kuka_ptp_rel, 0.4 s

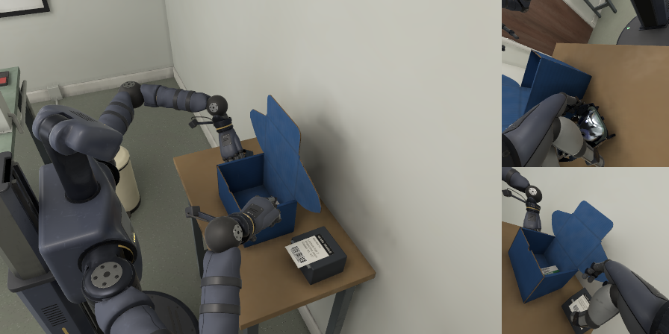R joints 90 74 -57 136 -95 62 -147, 432 -174 997, 31 21 -93, 75 54 37, 65, tips 15 6 125, 24 86 125, 7 87 125, -10 40 66, -21 39 59. L joints 99 64 -98 102 117 -64 -82, 517 248 822, 37 4 -93, 30 94 16, 96, tips 15 10 124, 21 -103 125, 4 -103 125, -12 -104 122, -28 -100 105. Torso joints 501. Base. Camera 170 -749 1738, 28 70 -66, 93 -38 0

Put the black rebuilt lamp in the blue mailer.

L: GRIP(71.4)
L: SET_thumb({thumb_x 0.0, thumb_y -13.7, thumb_z 0.3})
L: SET_index({index_x -0.1, index_y 13.8, index_z -0.1})
L: SET_middle({middle_x 0.1, middle_y 12.8, middle_z 0.0})
L: SET_ring({ring_x 0.1, ring_y 11.1, ring_z 0.0})
L: SET_little({little_x -0.2, little_y 14.0, little_z 6.2})
